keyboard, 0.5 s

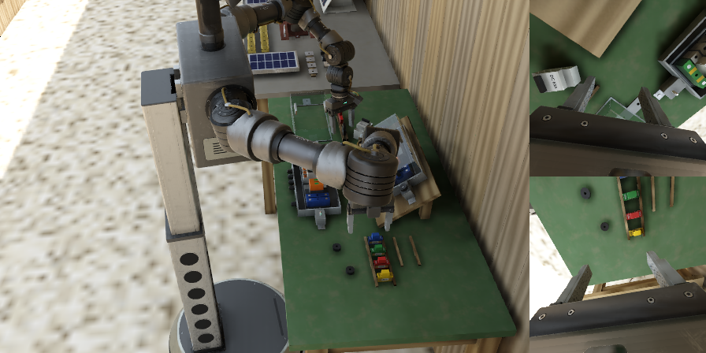R 225 1102 1072, 0 100 0, 100 0 4, 89. L 225 1222 1715, 7 99 -13, -87 -1 -49, 71. Base. Camera 1329, -3 65 76, 100 5 0

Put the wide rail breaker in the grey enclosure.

L> d79 f2 w74 i6 q16 j4 x11
